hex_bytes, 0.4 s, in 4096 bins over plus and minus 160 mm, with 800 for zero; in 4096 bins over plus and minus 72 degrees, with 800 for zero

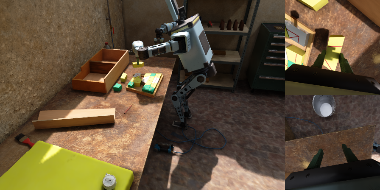R 175 875 2324, 0 100 0, 98 0 -22, 61. L -80 882 1922, 0 100 0, -6 0 100, 43. Base. Camera 1007, -2 56 83, 100 3 0

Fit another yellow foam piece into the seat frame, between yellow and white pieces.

80080080080080080071174B5008047F17F9C4A9D6800800800
